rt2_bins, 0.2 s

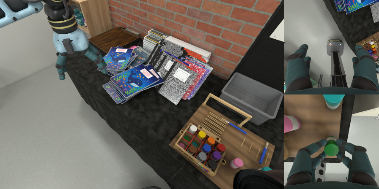R 55 -525 63, 0 0 -100, -81 -59 0, 22, tips 19 -19 131, 19 19 131, -19 19 131, -19 -20 130. L 504 96 486, 0 0 -100, 0 -100 0, 112, tips 19 66 131, 19 -66 131, -19 -66 131, -19 66 131. Base. Camera 126 -18 779, 62 -13 -78, -21 -98 0

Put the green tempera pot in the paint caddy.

0 128 129 127 128 128 128 224 128 128 130 128 131 130 128 131 130 128 125 130 128 128 128 128 128 128 0 128 128 128 128 128 128 128 128 128 128 128 128 128 128 128
